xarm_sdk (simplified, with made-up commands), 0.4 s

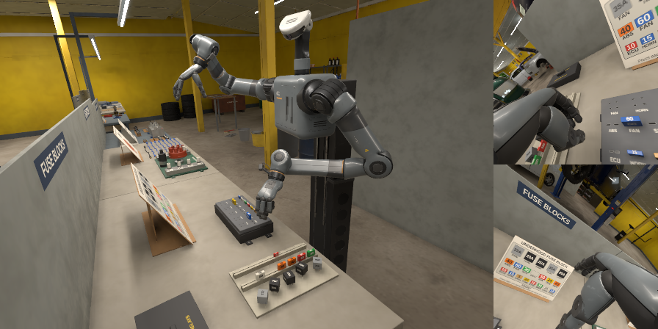R 504 -161 547, 0 0 -100, 100 0 0, 96, tips 17 -13 122, 29 106 123, 6 107 125, -18 107 121. L 313 209 114, 8 6 -100, -73 -68 -10, 13, tips 17 -32 124, 25 -61 124, 6 -61 125, -13 -40 66. Base. Camera 586 1027 626, -24 -91 -33, -96 28 -6
right.set_servo_cartesian([504.5, -160.9, 546.9, -180.0, 0.0, 90.0])
right.set_gripper_position(850)
right.move_thumb(16.8, -12.7, 121.9)
right.move_index(29.1, 106.0, 123.5)
right.move_middle(5.6, 107.0, 124.6)
right.move_ring(-18.0, 106.8, 121.1)
left.set_servo_cartesian([312.8, 208.7, 113.6, -174.3, -0.9, -47.1])
left.set_gripper_position(114)
left.move_thumb(16.5, -32.1, 123.7)
left.move_index(24.8, -61.5, 124.4)
left.move_middle(5.6, -61.4, 124.6)
left.move_ring(-13.1, -40.3, 66.2)
base.move(0.0, 0.0, 0.0)

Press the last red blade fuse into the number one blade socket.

right.set_servo_cartesian([504.6, -160.9, 547.2, -180.0, 0.0, 90.0])
left.set_servo_cartesian([317.9, 272.9, 113.1, -174.3, -0.7, -22.9])
left.move_thumb(16.6, -32.2, 123.7)
left.move_index(24.4, -61.9, 124.4)
left.move_middle(5.6, -62.0, 124.0)
left.move_ring(-13.3, -40.3, 66.3)
